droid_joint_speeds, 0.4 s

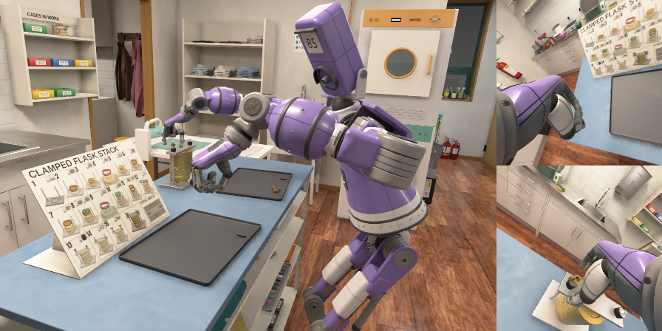R joints 118 41 -89 65 64 -66 47, 698 -309 201, 3 -1 -100, 95 -32 3, 40, tips 15 9 125, 15 85 126, 6 43 74, -10 40 66. L joints 145 86 -107 116 74 -75 43, 468 392 244, 0 0 -100, -98 -21 0, 0, tips 17 -39 106, 19 -51 108, 7 -43 68, -10 -41 61. Torso joints 449. Base. Camera 386 1146 536, -1 -96 -28, -100 0 4

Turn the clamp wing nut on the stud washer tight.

[-0.04, 0.16, -0.05, 0.39, -0.37, 0.10, 0.39, 0.59, 0.000, 0.000, 0.000, 0.000, 0.000, 0.000, 0.000, 0.000, 0.000, 0.000, 0.000, 0.000, 0.00, 0.00, 0.00, 0.00, 0.00, 0.00, 0.00, 1.00, 0.000, 0.000, 0.000, 0.000, 0.000, 0.000, 0.000, 0.000, 0.000, 0.000, 0.000, 0.000, 0.000, 0.000, 0.000, 0.000]
